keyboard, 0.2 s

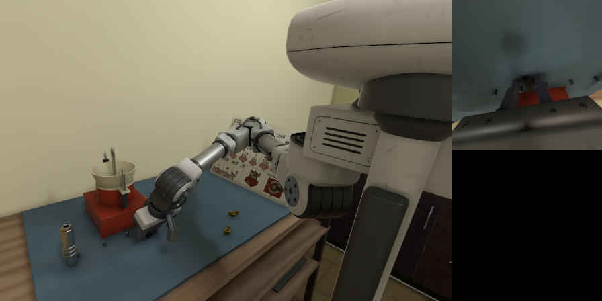R -192 435 549, -39 87 32, -63 0 -77, 31. Base. Camera 1362, 2 30 95, 100 -7 0

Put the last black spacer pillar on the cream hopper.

> x30
